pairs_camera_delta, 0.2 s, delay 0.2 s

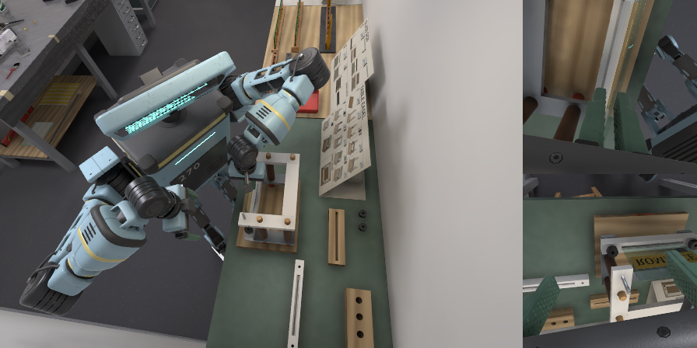R -189 121 785, 28 34 90, -13 -91 38, 110. L -37 40 976, 8 52 85, -99 -7 14, 10. Base. Camera 1084, -9 -52 -85

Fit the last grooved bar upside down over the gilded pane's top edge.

R: position x=+4 y=+3 z=+1 rotation rx=+0.2 ry=+0.8 rz=+1.3 grip=-40 | L: position x=+0 y=-2 z=-4 rotation rx=-0.1 ry=+0.0 rz=+0.0 grip=+8
